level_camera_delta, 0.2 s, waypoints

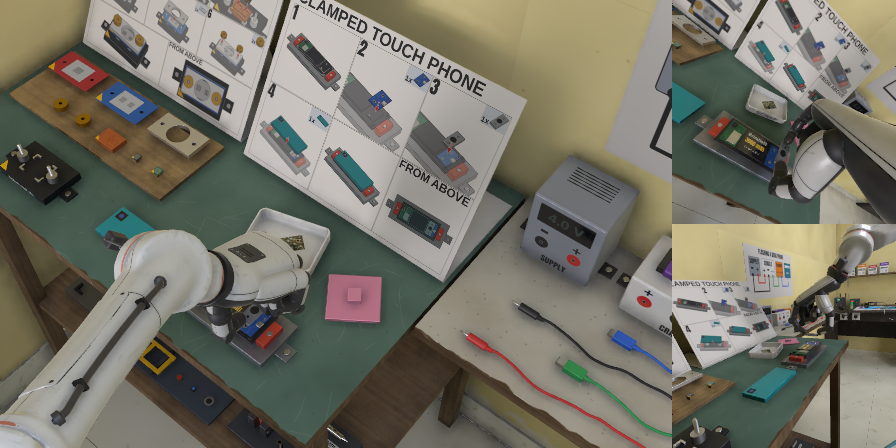R -112 995 631, 1 100 -1, 64 0 76, 21, tips 24 37 155, 24 95 157, 9 63 91, -14 59 82, -31 58 74. Camera 1050, 0 78 62, 100 0 0

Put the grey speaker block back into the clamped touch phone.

R493513505501500501484t501504499i501497498m500500500r500500500l501500500
